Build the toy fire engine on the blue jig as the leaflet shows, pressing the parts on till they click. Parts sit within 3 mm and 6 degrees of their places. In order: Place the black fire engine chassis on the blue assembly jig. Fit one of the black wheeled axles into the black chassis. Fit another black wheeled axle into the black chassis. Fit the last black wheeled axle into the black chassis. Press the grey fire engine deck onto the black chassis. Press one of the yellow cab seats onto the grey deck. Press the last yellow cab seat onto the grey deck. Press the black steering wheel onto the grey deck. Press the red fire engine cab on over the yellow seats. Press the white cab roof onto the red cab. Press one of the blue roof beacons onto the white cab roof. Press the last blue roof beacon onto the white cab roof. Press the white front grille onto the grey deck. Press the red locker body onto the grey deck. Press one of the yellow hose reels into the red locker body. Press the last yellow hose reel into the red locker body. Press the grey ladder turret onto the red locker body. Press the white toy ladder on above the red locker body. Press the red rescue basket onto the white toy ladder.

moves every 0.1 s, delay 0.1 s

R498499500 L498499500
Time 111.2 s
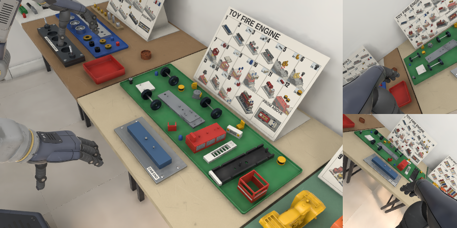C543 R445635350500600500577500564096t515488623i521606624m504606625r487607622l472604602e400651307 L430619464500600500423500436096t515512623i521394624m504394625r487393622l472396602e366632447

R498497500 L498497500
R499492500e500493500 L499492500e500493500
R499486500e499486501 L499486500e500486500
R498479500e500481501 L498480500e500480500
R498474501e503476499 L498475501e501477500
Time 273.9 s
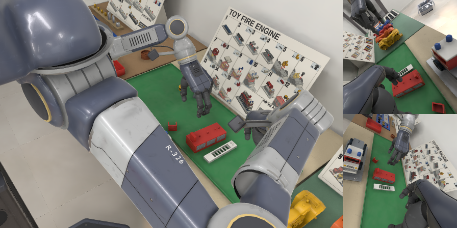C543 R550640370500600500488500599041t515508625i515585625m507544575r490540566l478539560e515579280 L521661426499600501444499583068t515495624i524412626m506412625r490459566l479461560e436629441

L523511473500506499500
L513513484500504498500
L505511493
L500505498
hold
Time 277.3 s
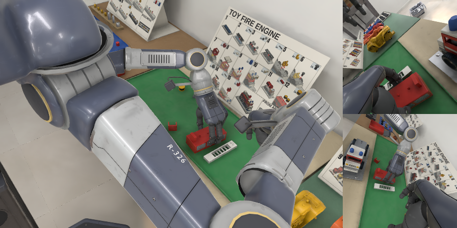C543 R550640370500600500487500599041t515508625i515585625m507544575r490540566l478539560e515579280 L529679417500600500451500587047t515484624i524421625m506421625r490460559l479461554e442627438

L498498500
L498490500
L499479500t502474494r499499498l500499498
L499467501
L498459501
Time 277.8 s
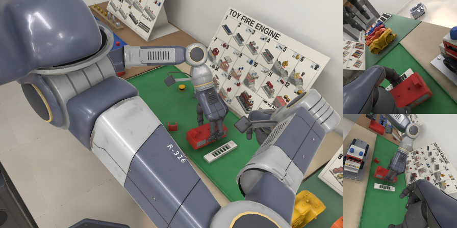C543 R550640370500600500487500599041t515508625i515585625m507544575r490540566l478539560e515579280 L528671417500600500451500587047t515484624i524421625m506421625r490458557l478459552e442626439

L493452501499495500500
L487452501499489500500
L479468500500482501500
L473485501500477501500
L471493501500475500500
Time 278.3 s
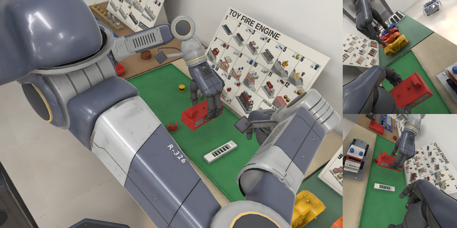C543 R550640370500600500487500599041t515508625i515585625m507544575r490540566l478539560e515579280 L520652418500600499430500572047t515484624i524421625m506421625r490458556l478459551e434631438

L472495501500475500500
L472496501500475501500
L472496501500475501500
L472496501500475500500
L472496501500475500500
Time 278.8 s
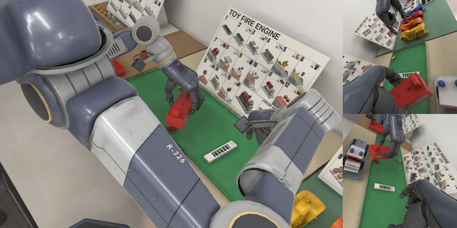C543 R550640370500600500487500599041t515508625i515585625m507544575r490540566l478539560e515579281 L506649418500600499405501531047t515484624i524421625m506421625r490458556l478459551e416638428

L471496500500475500500
L472496500500475501500
L472496501500475501500
L472496501500475501500
L472496501500475500500
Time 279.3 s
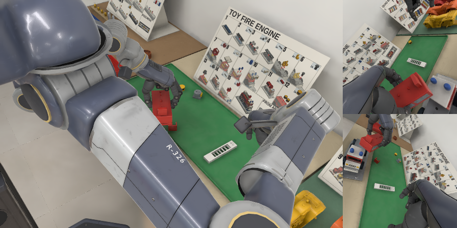C543 R550640370500600500487500599041t515508625i515585625m507544575r490540566l478539560e515579281 L492648419500600499401500488047t515484624i524421625m506421625r490458556l478459551e403640422

L472498501501475500500
L472505501501475501500
L475514500500477501500
L483526500500485500500
L491534500500494500500
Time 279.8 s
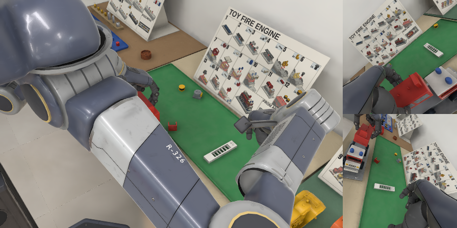C543 R550640370500600500487500599041t515508625i515585625m507544575r490540566l478539560e516579281 L478653419501600499417500445047t515484624i524421625m506421625r490458556l478459551e386638416

L497529501
L499520501
L499510500500500500500
L498503500
hold
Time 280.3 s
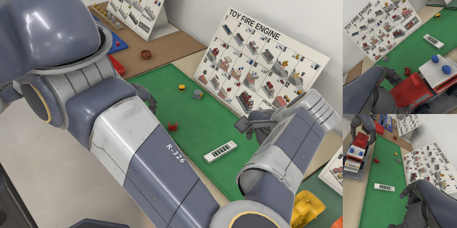C543 R550640370500600500487500599041t515508625i515585625m507544575r490540566l478539560e516579281 L477663419500600499417500444047t515484624i524421625m506421625r490458556l478459551e381636414

hold
hold
L500500500502499500500
L501501500503499500500
L500503500
L499504500
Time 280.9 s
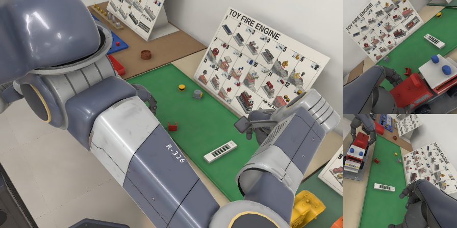C543 R550640370500600500487500599041t515508625i515585625m507544575r490540566l478539560e516579281 L478663419500600502418501443047t515484624i524421625m506421625r490458556l478459551e381636415

L498504500
L498503500
hold
L499501500
L499502500
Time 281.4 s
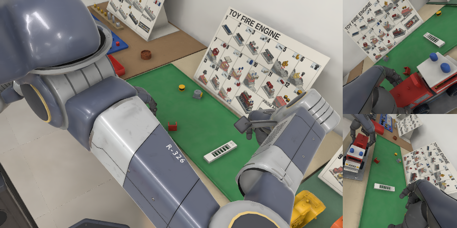C543 R550640370500600500487500599041t515508625i515585625m507544575r490540566l478539560e516579281 L478665419500600502418501443047t515484624i524421625m506421625r490458556l478459551e380636415

L499503500
L499504501t503474494r500499500l500499500
L499506501
L499504500
L498505500
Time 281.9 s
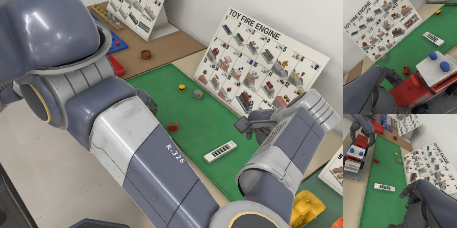C543 R550640370500600500487500599041t515508625i515585625m507544575r490540566l478539560e516579281 L478666419500600502418501443047t515484624i524422625m506422625r490458556l478458551e380636414

L498506500
L499499500
hold
hold
hold
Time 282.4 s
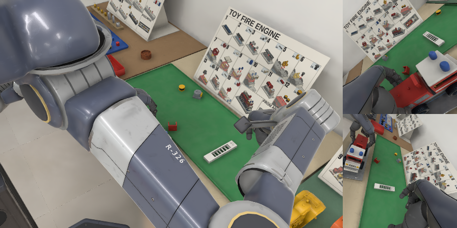C543 R550640370500600500487500599041t515508625i515585625m507544575r490540566l478539560e516579281 L478667419500600502418501443047t515484624i524422625m506422625r490457556l478458551e380636414

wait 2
L499501500500500500500t502482497i499508499m499509498
Lt500496500i500502500m500502500
Lt500501500i500499500m500499500
Lt500502500i500497500m500498500
Lt500503500i500496500m500496500
Lt500505500i500495500m500495500r500500501l500500501
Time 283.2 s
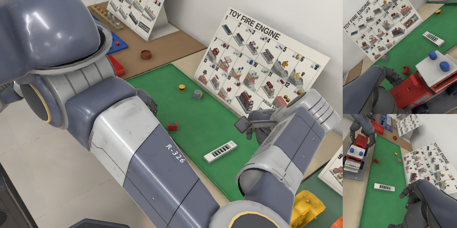C543 R550640370500600500487500599041t515508625i515585625m507544575r490540566l478539560e516579281 L478667419500600502418501443052t515487624i523420625m506420625r490457556l478458551e380636414

Lt500506500i500495500m500494500r500501502l501502503
Lt500504500i500497500m500497500r500502506l501503504
L498498501r500501504l500501504
L498490501l500500503
L499483500r500500502l500500503
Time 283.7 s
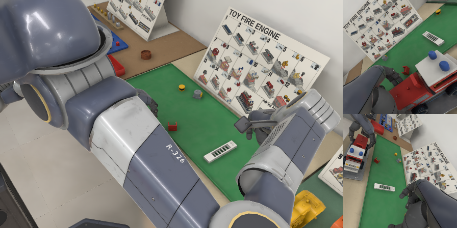C543 R550640370500600500487500599041t515508625i515585625m507544575r490540566l478539560e516579281 L477666419500600502418501443063t515492624i524415625m506415625r490459561l478460556e380636414

L499487500
Lt500499500r500500502
Lr500500502l501500501
Lr500500502l501500501
hold
Lt500502501i499497501m500505498r500500501
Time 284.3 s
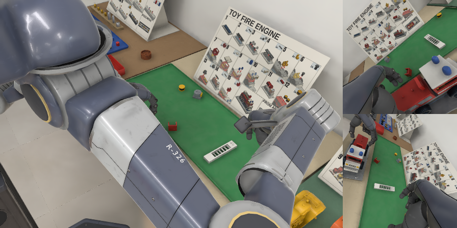C543 R550640370500600500487500599041t515508625i515585625m507544575r490540566l478539560e516579281 L477662419500600502418501443062t515492624i524415625m506415625r490459565l479461559e382636415

Lt500508501i497490501m499519490
Lt500515500i494484500m499537470r500500501
Lt501517498i494484497m500535456l500500501
Li495490498m501521461
hold
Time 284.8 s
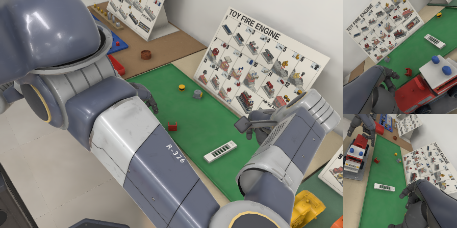C543 R550640370500600500487500599041t515508625i515585625m507544575r490540566l478539560e516579281 L477662419500600502418501443069t515510624i517396624m506455582r490459566l479461560e382636415

Lt500503499m500501492
Li499500500r500501500
L499499501t499491502i499510502m500500499
L502495506t499484501i499517499
L506492514t500484498i500516497
L513496526t500489495i500512490
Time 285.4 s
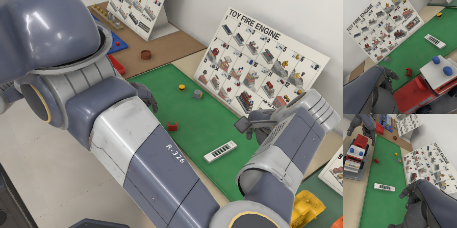C543 R550640370500600500487500599041t515508625i515585625m507544575r490540566l478539560e516579281 L478661421500600502418501443053t515501625i515408625m506456574r490460566l479461560e384637415

L518503536t500490488i501512484
L522507544t501490485i501511487
L524508548t501489487i501509492
L524509550t501494493i501503498
L524509550499499499500i500502500
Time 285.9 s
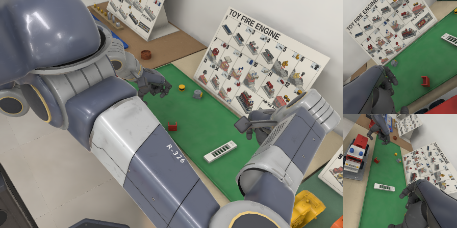C543 R550640370500600500487500599041t515508625i515585625m507544575r490540566l478539560e516579281 L490663443499600502418501443027t516483608i516426608m506456574r490460566l479461560e397640418

L524508549t500499499i500501500
L524508549t500496499i500504499m500500499r500500499l500500499
L524508549500500500500t500497500i500501500m501500500r500499500l500501500
L523508548t500496500i500504499m500500499l500500499
L521507543500500499500t501500500i500498500m500500501r500500501l501500500
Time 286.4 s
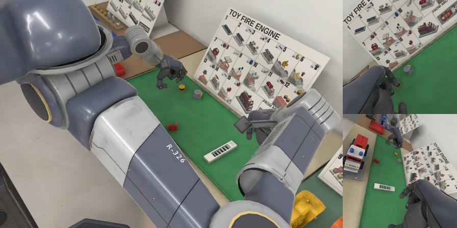C543 R550640370500600500487500599041t515508625i515585625m507544575r490540566l478539560e515579281 L504668470499600500418499442022t516479606i517428607m506456574r490460565l478461560e415639429

L517507535
L510510522t500501500
L505512511
L501508504
hold
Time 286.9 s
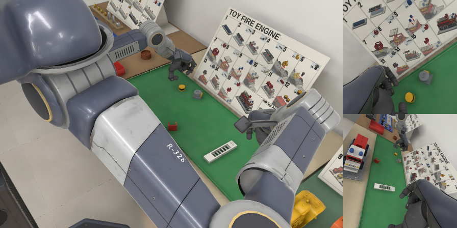C543 R550640370500600500487500599041t515508625i515585625m507544575r490540566l478539560e515579280 L511674484500600500418500442023t517479606i517427607m506456575r490460566l479461559e421636434

hold
hold
L500506500
L500514500
L500518500
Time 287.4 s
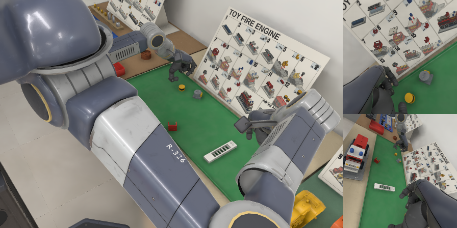C543 R550640370500600500487500599041t515508625i515585625m507544575r490540566l478539560e515579280 L512676484500600500418500442023t516479606i517427607m506456575r490460566l479461559e421637434

L499520500
L498518500
L498516500t500496500i500504500
L499512500t500495500
L499508500t501495500i501504500
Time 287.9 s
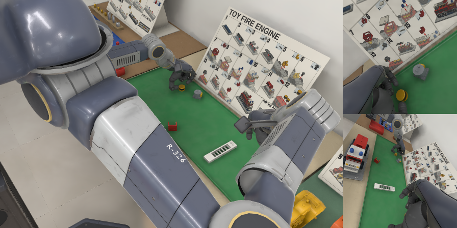C543 R550640370500600500487500599041t515508625i515585625m507544575r490540566l478539560e515579280 L512686484500600500418500442020t516478606i517429607m506456575r490460566l479461559e420637433

L499504500t501500500i500500501
Lt500500499i500502499m500500499r500500499
Lt500501500i500502500r500500499
hold
Lt500496499i500505499m500500498r500500498l500500498
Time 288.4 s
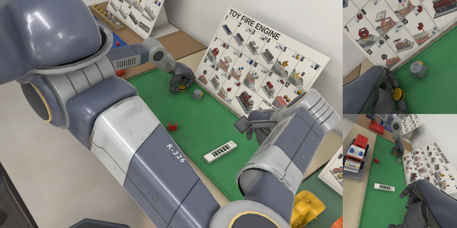C543 R550640370500600500487500599041t515508625i515585625m507544575r490540566l478539560e515579280 L512688484500600500418500442016t517475606i517432607m506456574r490460566l479461559e420637433

Lt500495500i500504500m500500501r500500501l500500501
Li500504500m500500501r500500501l500500501
Li500504501
Lt500501500i500501500
Lt501497498i501504498m500500497r500500497l500500498
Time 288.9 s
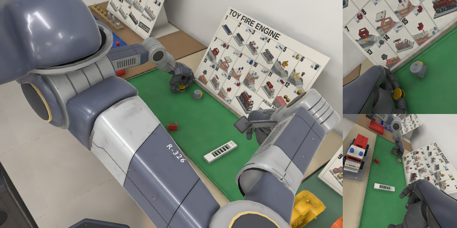C543 R550640370500600500487500599041t515508625i515585625m507544575r490540566l478539560e515579280 L512687484500600500418500442010t517471606i518436608m506457574r490460566l479461560e420637433

Lt501493497i502507496
Lm500500497r500500497l501500497
Lt500491497i501509497m500500497r500500497l501499497
Lt500493497i500508497m500500497r500500497
Lt500496498i500505498m500500497r500500497l500500498
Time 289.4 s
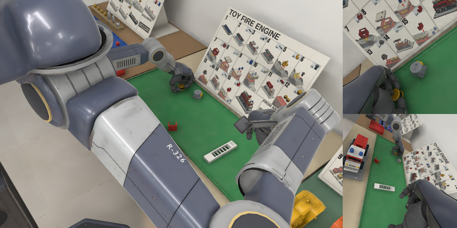C543 R550640370500600500487500599041t515508625i515585625m507544575r490540566l478539560e515579280 L512687484500600500418500442008t518470606i519437607m506457571r490460563l479461557e420637433

Lt500497498i501504498m500500497r500500497l500500498
Lm500500497l500500498
Lm500500497r500499498l500499498
Ll500499498
Lm500499498r500499499
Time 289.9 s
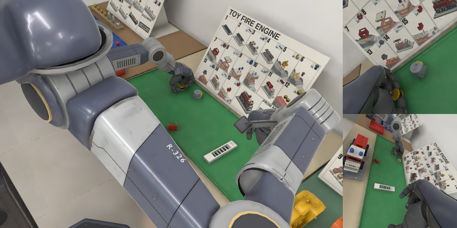C543 R550640370500600500487500599041t515508625i515585625m507544575r490540566l478539560e515579280 L512687484500600500418500442008t518470606i518437608m506456565r490459558l479459552e420637433

hold
Lt500497499r499499499
hold
L498498500
L498490498
L496481494
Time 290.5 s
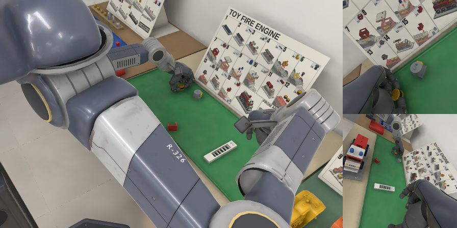C543 R550640370500600500487500599041t515508625i515585625m507544575r490540566l478539560e515579280 L512686484500600500418500442009t518470607i518437608m506455564r490458557l478459552e420637433

L489478482
L481479468t500497498i501505498r500499499
L475480456
L472480450t500496498i501506497l500499499
L471481448t500495497i501507496m500500499r500499499
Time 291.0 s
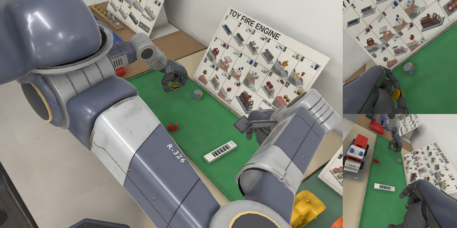C543 R550640370500600500487500599041t515508625i515585625m507544575r490540566l478539560e515579280 L503675468501600500418501442009t518470607i518437608m506455564r490458557l478459552e411639426

L471481448t500494497i501508496
L471481448t500493497i501509496
L471481448500500501500t500492496i501510495
L471481448
L471482450
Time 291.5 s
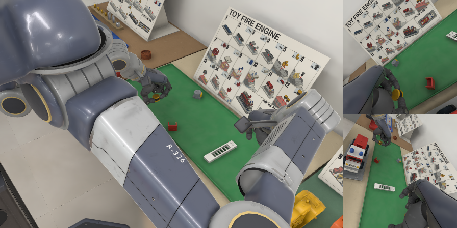C543 R550640370500600500487500599041t515508625i515585625m507544575r490540566l478539560e515579281 L486664437500600501418501442009t518470607i518437608m506455563r490457556l478458551e390638415

L474485455
L479491463
L487502477
L493512489
L497510496t500493496i502508496m500499500
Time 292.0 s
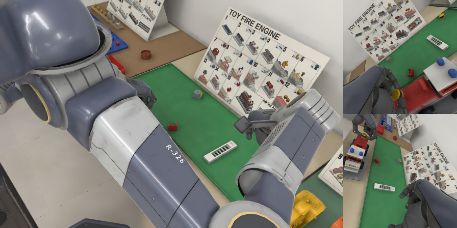C543 R550640370500600500487500599041t515508625i515585625m507544575r490540566l478539560e516579281 L477661420500600501418501442009t518470607i518437608m506455563r490457556l478458551e383637415

Lt499496498i501506498
Lt499497498i501505498
hold
hold
L499500500502500501500m500501501
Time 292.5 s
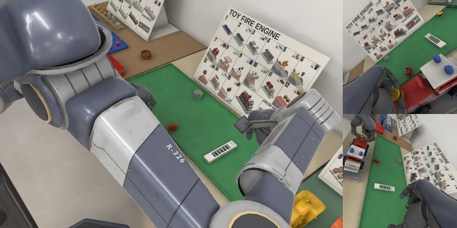C543 R550640370500600500487500599041t515508625i515585625m507544575r490540566l478539560e516579281 L477663420500600501418500442009t517470607i518437608m506455563r490457556l478458551e381636415

L499501500504499502500
L499501499504500502500
L500500499504500503500
L500500499504500503500
L499501499504500502500
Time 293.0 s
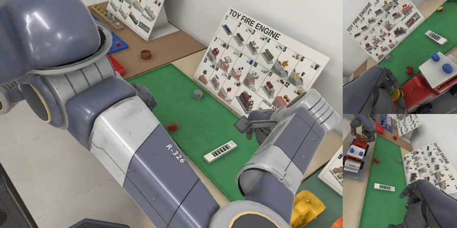C543 R550640370500600500487500599041t515508625i515585625m507544575r490540566l478539560e516579281 L477663420495600507419501442009t517470607i518437608m506456564r490457556l478458551e384637417

L499501500503500501500
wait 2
L498499500
hold
L498500499
L498501499501500500500
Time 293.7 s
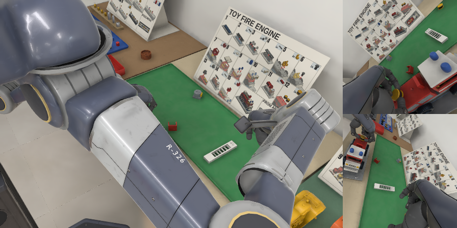C543 R550640370500600500487500599041t515508625i515585625m507544575r490540566l478539560e516579281 L477663420494599511419501442009t517470607i518437608m506456564r490457556l478458551e386638418

L499502499502500500500
L499504500
L499505500
L498505500
L498504500
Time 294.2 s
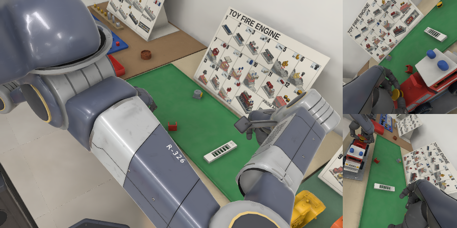C543 R550640370500600500487500599041t515508625i515585625m507544575r490540566l478539560e516579281 L477665419494599512419502442009t517470607i518437608m506456564r490457556l478458551e385638418

L498504500
L498505500t500496498i501506497
L499505501t500497498i501505497m500499499
L499505501i501506497
L499506500t500496498
